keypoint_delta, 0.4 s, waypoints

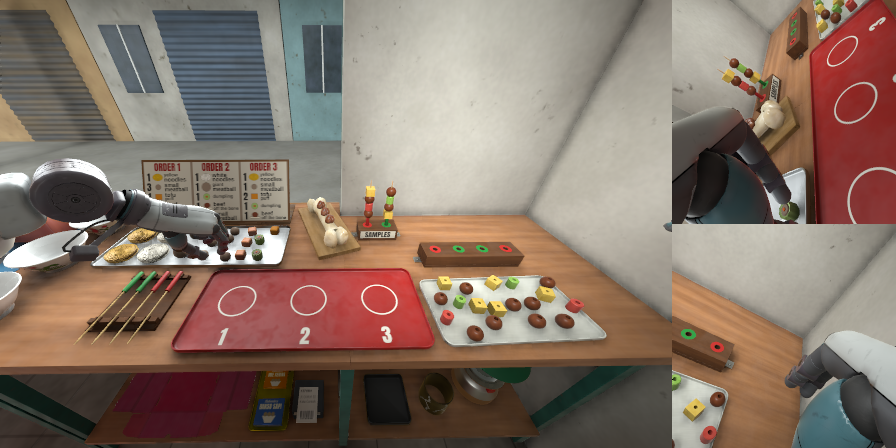R 648 239 284, 0 100 0, 17 0 98, 119, tips 21 -14 152, 30 130 154, 6 130 155. L -302 357 413, -7 95 31, -91 7 -41, 9, tips 22 -37 153, 23 -77 155, 8 -54 93. Base. Head 10 34. Camera 509, 0 56 83, 100 0 0

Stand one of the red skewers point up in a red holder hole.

R500500500500500500500500500t500500500 L353581475516488536513492514t500499500i500499500m500500499 B500500500
